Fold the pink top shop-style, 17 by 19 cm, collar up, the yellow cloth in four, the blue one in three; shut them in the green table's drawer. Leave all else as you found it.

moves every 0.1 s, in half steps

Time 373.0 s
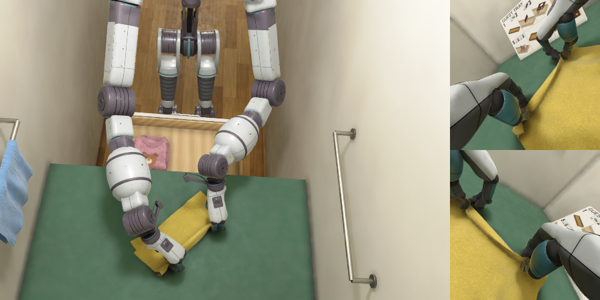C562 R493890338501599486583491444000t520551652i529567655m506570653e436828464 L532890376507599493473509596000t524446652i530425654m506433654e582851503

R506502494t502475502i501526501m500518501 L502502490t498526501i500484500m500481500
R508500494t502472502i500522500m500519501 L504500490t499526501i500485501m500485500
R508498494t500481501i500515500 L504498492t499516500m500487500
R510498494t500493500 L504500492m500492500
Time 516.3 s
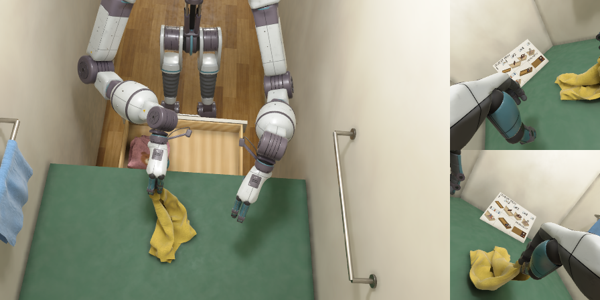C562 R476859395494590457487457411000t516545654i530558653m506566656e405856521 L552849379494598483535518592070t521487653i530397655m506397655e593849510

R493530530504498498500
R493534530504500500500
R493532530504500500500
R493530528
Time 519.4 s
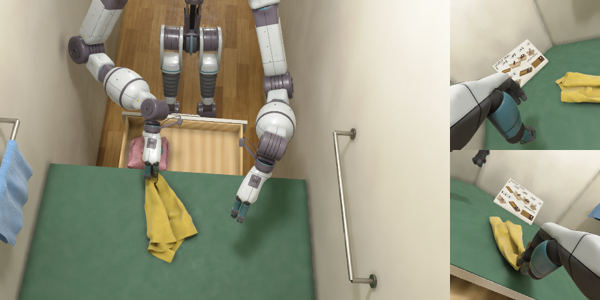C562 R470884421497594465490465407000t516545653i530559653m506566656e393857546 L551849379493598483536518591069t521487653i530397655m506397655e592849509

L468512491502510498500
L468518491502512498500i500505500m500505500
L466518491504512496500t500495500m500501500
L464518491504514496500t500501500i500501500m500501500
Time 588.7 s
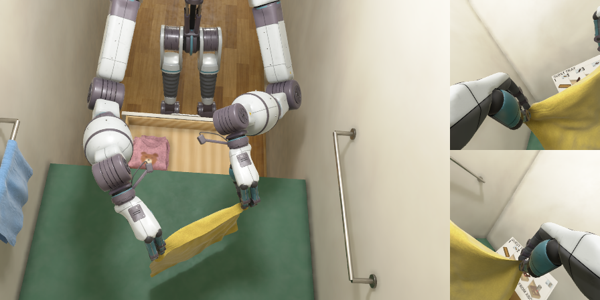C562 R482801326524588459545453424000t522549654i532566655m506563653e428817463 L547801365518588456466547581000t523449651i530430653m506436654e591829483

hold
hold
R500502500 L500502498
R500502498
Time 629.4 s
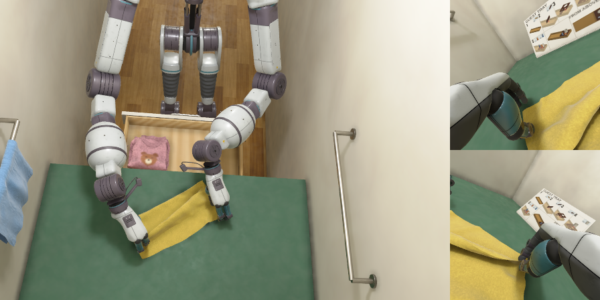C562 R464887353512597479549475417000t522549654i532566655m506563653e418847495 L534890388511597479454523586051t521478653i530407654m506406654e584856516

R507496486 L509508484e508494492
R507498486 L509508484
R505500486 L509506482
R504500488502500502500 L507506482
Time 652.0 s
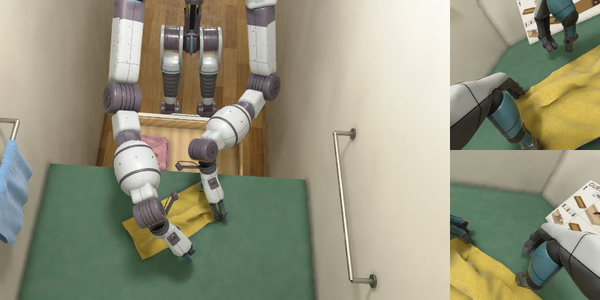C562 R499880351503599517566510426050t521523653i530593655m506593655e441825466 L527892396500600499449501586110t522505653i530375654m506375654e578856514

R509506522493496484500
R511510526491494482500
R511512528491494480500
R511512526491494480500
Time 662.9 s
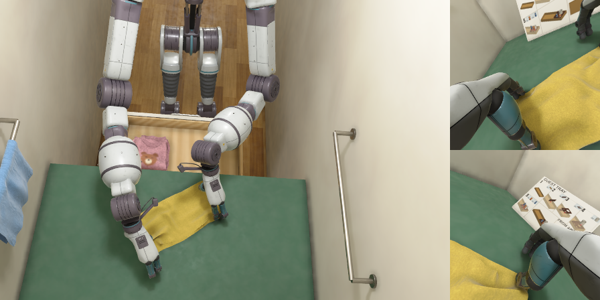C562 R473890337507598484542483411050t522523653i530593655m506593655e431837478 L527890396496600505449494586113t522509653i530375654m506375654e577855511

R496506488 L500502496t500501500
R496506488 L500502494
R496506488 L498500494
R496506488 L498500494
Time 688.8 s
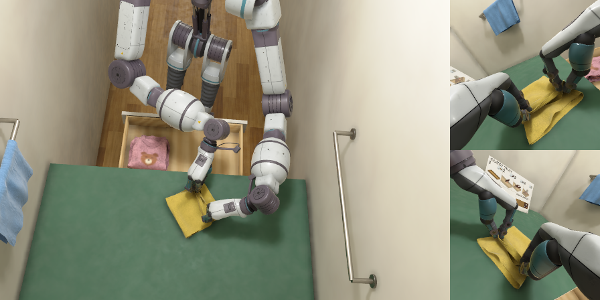C562 R513888409495597474444476421001t521544654i526562654m506568655e439849514 L528888382473596505593524528000t521450653i532438655m506436653e591854491

hold
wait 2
R500502500t503526490i503483493m500493496 L504498498500500498500t503479491i497515493m500504497
R504502502t502510495i503498498m500503498 Lt501496497i498501498m500493500
R504500502502500498500t500492499i503516501m500512499 L506496500500500498500t501514500i499484501m500484501
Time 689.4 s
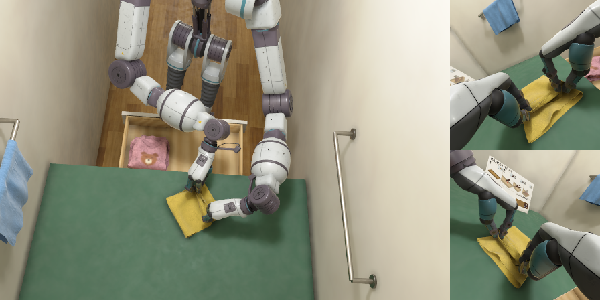C562 R514888409494596474444476421000t522545653i530563655m505568654e439849514 L529889382474596505593524528000t520449652i531437655m506434653e592854491

R504500502t499485500i500521500m501513500 L506498500t501521501i499479500m500486500
R502498502t500482501i500521500m500516501 L506498500500500498500t502523501i499480500m500485501
R504498502t500490501m500509501 L504500502t500511500
R504498502502500498500t500497500i500505500 L504498504t500503500m500494501
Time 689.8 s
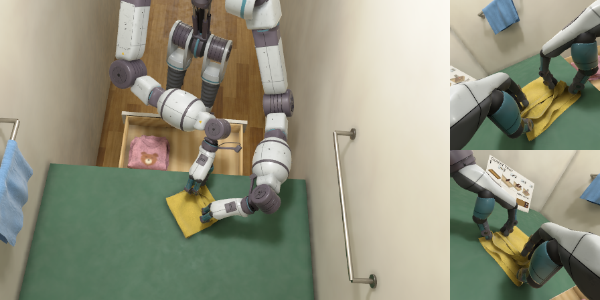C562 R514888410495597475444477421036t521529653i530585655m506586654e440850514 L530888382475597505593523529036t521471653i530415655m506416654e592854491

R506500502i500501500 L504498504500500498500i500499500
L506498502
R504500502 L504500502
R504498502502500500500 L504500502502502498500
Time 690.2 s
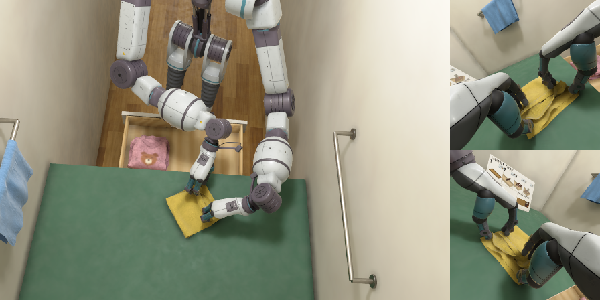C562 R515888411496597476444478420036t521529653i530586655m506586654e440850514 L531888383476597505593522529037t521471653i530414655m506414654e593853492

R506498502 L504500504
R508498504502500498500 L508500504500500498500
R514500509e502498498 L512500508
R516498509502500498500e500494490 L516496509500500498500
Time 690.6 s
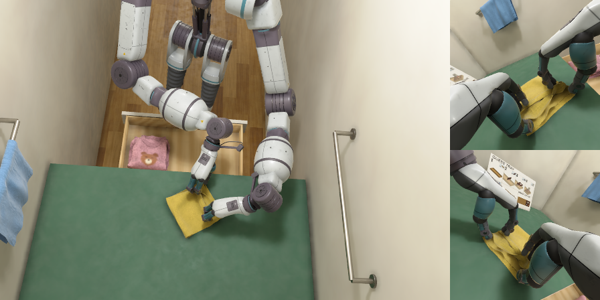C562 R517888412497597478443480420036t521529653i530586655m506586654e441850514 L533888384477597506594520528036t521471653i530414655m506414654e595853492

R516496509e499490486 L516496509502500496500
R514496509502500498500e497488486 L516498509
R516494507502498498500e497486484 L514494507500500498500
R514494509504500498500e499488482 L514494509500500498500
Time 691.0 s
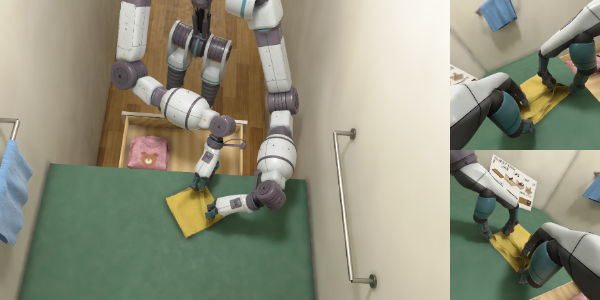C562 R521887413498598479444481420036t521529653i530586655m506586654e441847511 L536887386479598506594518528036t521471653i530414655m506414654e597853493

R514494509504500498500e499488482 L514494509502500496500
R512490506e497486482 L512490508
R510486504502500498500e495482482 L510486506500500498500
R510486506504500498500e495484480 L510488506500500498500e504500502
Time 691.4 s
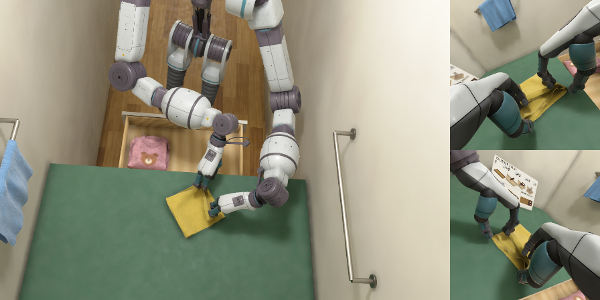C562 R523885415499598480443483419036t521529653i530586655m506586654e440844507 L539885388481598507594516529036t521471653i530414655m506414654e600852495

R508486506504500498500e495484480 L508484504500500498500e502498500
R508486504e495484482 L506484504502500498500
R506482500e495482482 L506484502502500498500
R504492502e496490490 L504492502
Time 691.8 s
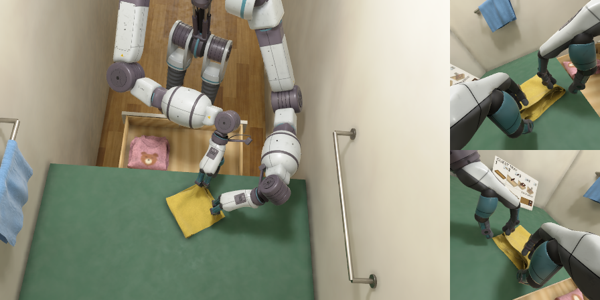C562 R525881416500598482443485419036t521529653i530586655m506586654e439841503 L541882389483598508595514529036t521471653i530414655m506414654e601852494

R500498502502500500500e496496496
hold
hold
hold
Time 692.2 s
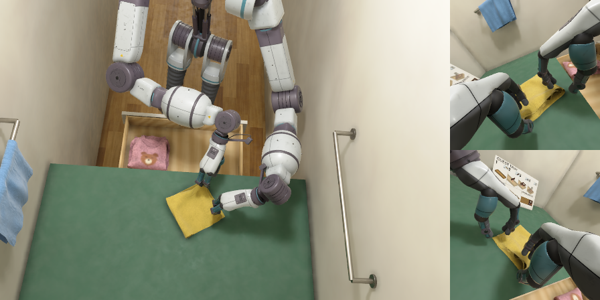C562 R525881416500598483443486419036t521529653i530586655m506586654e439840502 L541881389483598508595514529036t521471653i530414655m506414654e601852494

hold
R500500498
R500498498 L500498498
hold
hold
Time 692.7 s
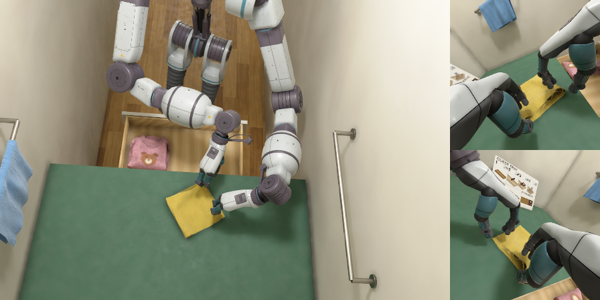C562 R525881416500598483443486419036t521529653i530586655m506586654e439840502 L541881389483598508595514529036t521471653i530414655m506414654e601851494

hold
R488500492500500498500t500497500i500503500m500504500e482484487 L488500494500500498500t500503500i500497500m500496500
R477498483t500493500i500507500m500507500e467470477 L475498487t500506500i500493500m500493500
R467498479502500496500t500490500i500510500m500510500e467474483 L465498483502502496500t500510500i500490500m500490500
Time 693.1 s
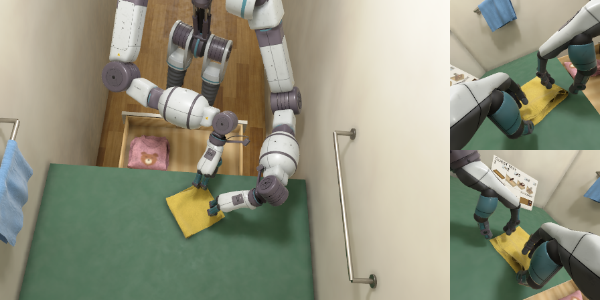C562 R523881414501598482443486419042t521527653i530589655m506590654e436837499 L538880387483598508595514529042t521473653i530411655m506410655e600851492

R465500479t500489500i500511500m500511500e472488495 L463500482t500511500i500489500m500489500
R463498474502502496500e474492499 L461498478502500498500
R461496472502502496500m500504500 L457496478502500496500
R457496468502502496500 L453496476500502496500
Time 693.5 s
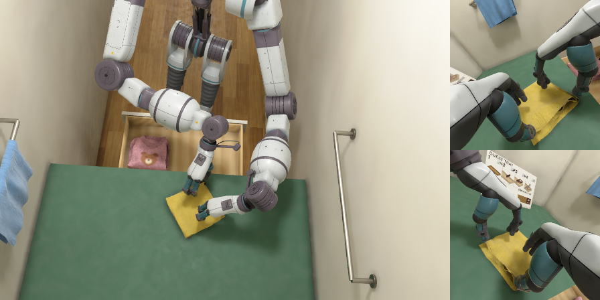C562 R514880408504599484442489419063t521516653i530600655m506600655e430834499 L528880382487599510596510528063t521484653i530400655m506400655e594850485

R451498468502502496500 L449496474500502496500
R449498468502500494500 L447498474502502496500
R453496468502500494500e468486499 L449496474502502496500
R455496468 L453498476
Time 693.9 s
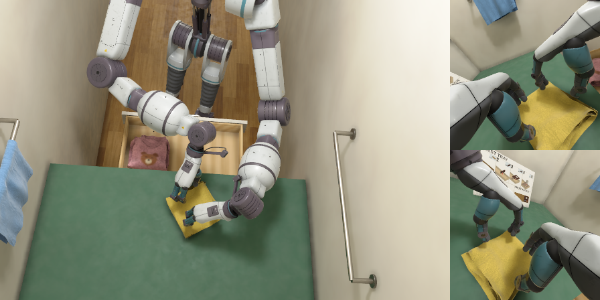C562 R504880402507599486441493420064t521516653i530600655m506600655e423832499 L519880377489599512596507526064t521484653i530400655m506400655e586848477

R459496470500502496500 L455498476502500498500
R463498474502502496500 L459498478502500496500
R465498477 L463496480
R469498479500500498500 L467496485500502498500
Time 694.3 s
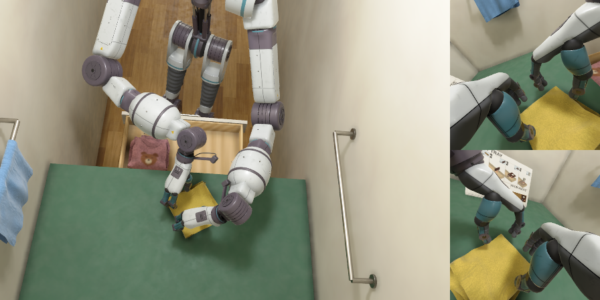C562 R495879396509599488440495420064t521516653i530600655m506600655e419831499 L509879372492599514596504526064t521484653i530400655m506400655e579845471

R473500483500500496500e482492499 L473498487
R482498489 L484498491
R494498496 L494500496500500500500
hold
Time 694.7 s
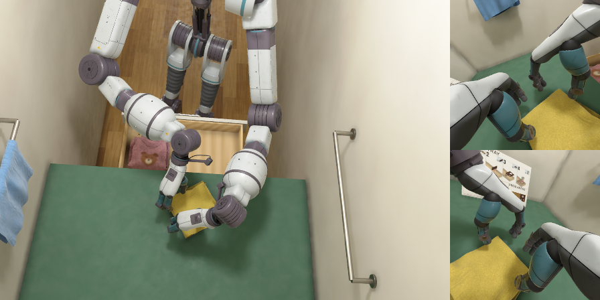C562 R492879394511599488440497420064t521516653i530600655m506600655e417829499 L506879371492599514597504525064t521484653i530400655m506400655e576844468

hold
R500510498502500500500 L500510502500500498500
R496524496 L496522502
R496530496502500498500 L494530502500500498500
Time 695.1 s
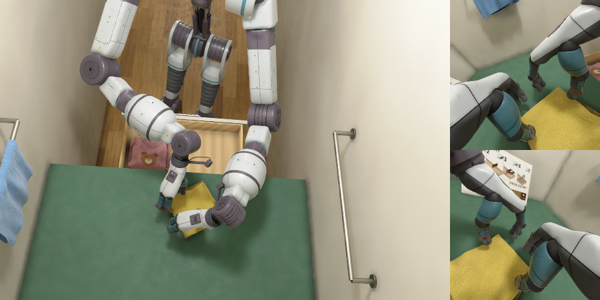C562 R492882393511599489440498420064t521516653i530600655m506600655e417830499 L505882371493599514597503525064t521484653i530400655m506400655e575844468

R496528494502500498500 L496528500500500498500
R498526494502500498500 L496526500502500496500
R498526496502500498500 L496524500
R498520498 L496520502
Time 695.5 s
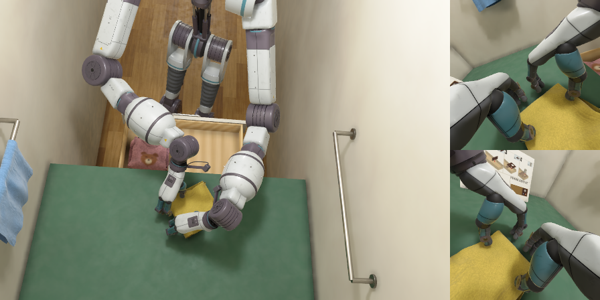C562 R492888392512599491440500420064t521516653i530600655m506600655e419832500 L505888371495599515597501525064t521484653i530400655m506400655e574845468

R500514500 L498514502
R500510500e500498500 L500510500
R500510500e498498498 L502510500
R500510500 L500512500
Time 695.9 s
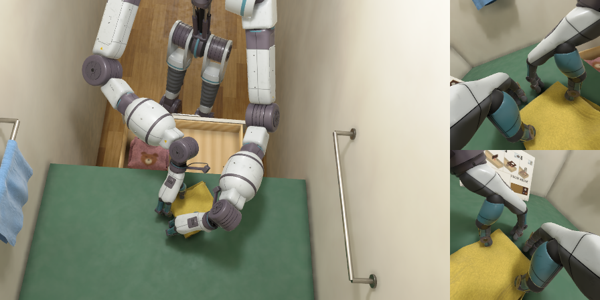C562 R492890392512599490440500420064t521516653i530600655m506600655e419832500 L505890371495599515597501525064t521484653i530400655m506400655e573845469

R500512502 L500512500
L500504498
hold
R500502500
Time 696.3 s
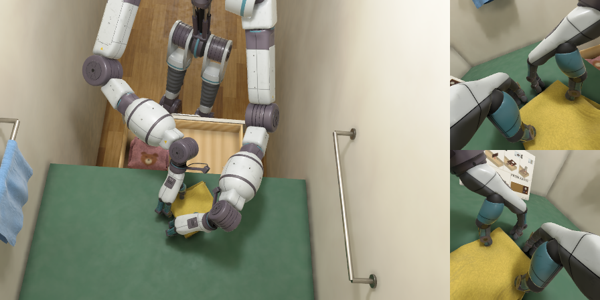C562 R492891392512599491440500420064t521516653i530600655m506600655e419832500 L505891371495599515597500525064t522484653i530400655m506400654e573845469

hold
L500502500
Rt500503500i500499500m500498500 Lt500497500i500502500m500501500
R502500502t500506500i500495500m500495500 L502502502t500494500i500505500m500505500
R504500502502500500500m500495500 L506504502498500500500i500505500
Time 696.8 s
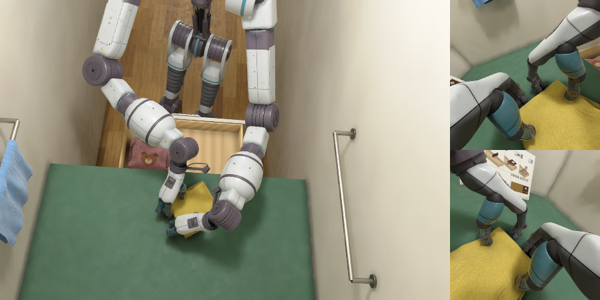C562 R492892393512599491440500420057t521520653i530597655m506597655e419832501 L505891371496599515597500525059t522482653i530403655m506402654e573845469

R504500504t500505500i500495500m500495500 L506504502t500495500i500505500m500505500
R504500504t500504500i500495500m500495500 L506504502t500496500i500506500m500505500
R504502504i500495500m500495500 L506504502500500500500t500496500i500506500m500505500
R504500504502500500500t500503500i500495500m500495500 L506504500t500496500i500506500m500505500
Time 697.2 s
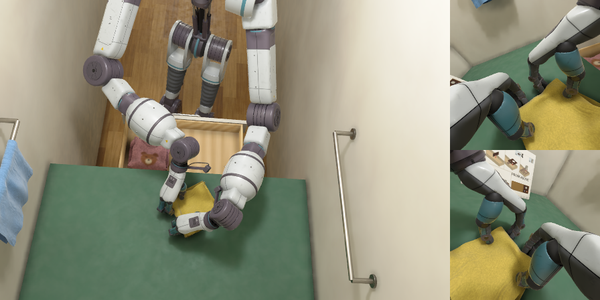C562 R493892393512599491440500420048t521524653i530592655m506592655e419833501 L506891371496599514597500525049t522477653i530409655m506407654e575846469

R504500504t500504500i500494500m500495500 L506504500500500500500t500497500i500506500m500505500
R504500504i500495500m500495500 L506504502t499496500i500506500m500505500
R504500504502500500500t500504500i500494500m500495500 L506504502t499496500i500506500m500505500
R504500502t500504500i500494500m500495500 L506504502500500498500i500506500m500505500
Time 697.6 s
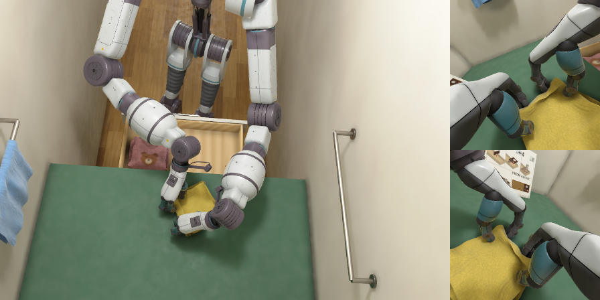C562 R494892395512599493440502420037t521528653i530585655m506585655e420833501 L508891372497599514597499525037t522472653i530417655m506413654e575846470

R504500502t500504500i500494500m500495500 L506504502t500496500i500506500m500505500
R504500504502500500500t500504500i500494500m500495500 L508504502498500500500t500497500i500507500m500505500
R504500504t500504500i500494500m500495500 L508504502t500496500i500507499m500505500
R506500504t500505500i500494500m500495500 L508504500t500496500i500508499m499505500
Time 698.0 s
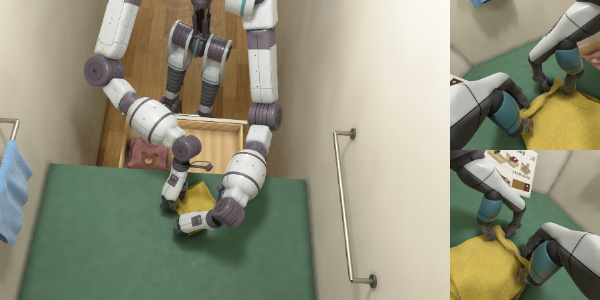C562 R494891396512599494440502420026t522533653i530578655m506579655e420833501 L509891372497599513597499525027t522468653i530423655m506418655e577846471

R506500504502500500500t500505500i500494500m500495500 L508504500i500508499m499505500
R504500504t500505500i500493500m500494500 L508504502500500498500t499496500i500504499m500505500
R504500504t500505500i500493500m500494500 L508504502t499496500i500501499m500505500
R504502504502502500500t500505500i500492499m500494499 L510504502t499496500m500505500
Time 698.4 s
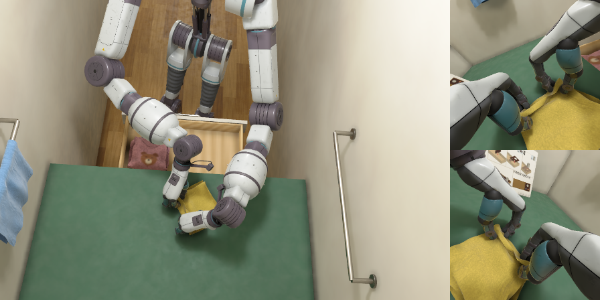C562 R495891397512599494440503420015t522538653i530572656m506574655e421834501 L510891372498599513597498525021t522465653i530424655m506423655e577846471

R504502504t499505500i500492499m500494499 L510504500t500496500m500506499
R504500504502500500500t499505500i500492499m500494499 L510504500498500498500t500495500m500507499
R504500504t500506500i500493499m500495500 L510504500t500495500i500501500m500504499
R504500504502500500500t500506500i500493499m500494500 L510504500t500495500m500501499
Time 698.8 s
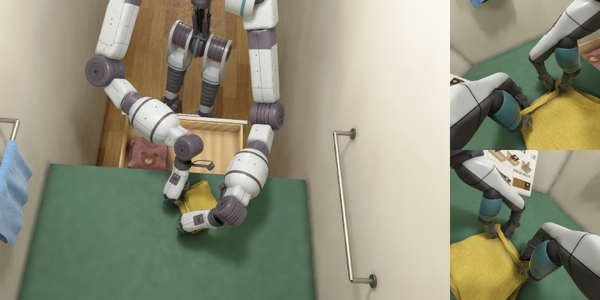C562 R496891398512599496439504420005t522542654i530566656m506569656e421834501 L511891373499599512597498525015t522460653i530423655m505426655e579846472

Rt500508499i500497499m500493499 L508504500t499495500
R502500502t500504499i500495499m500497499 Lt499495500
Rt501515496i499489497m500493497 Lt499495500
Rt502524492i499484494m501491495 Lt500494499
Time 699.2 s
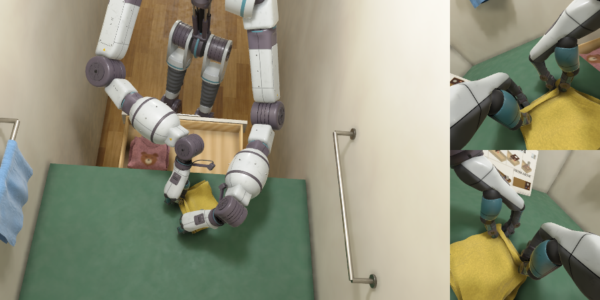C562 R496891398512599496439504421003t522543654i530565656m505567656e422834501 L511891373499599512597498525013t522456654i530421656m505424655e579846472

Rt503531488i498478491m501489494 Lt500494499
R500502500 Lt500494499
hold
Lt499495500
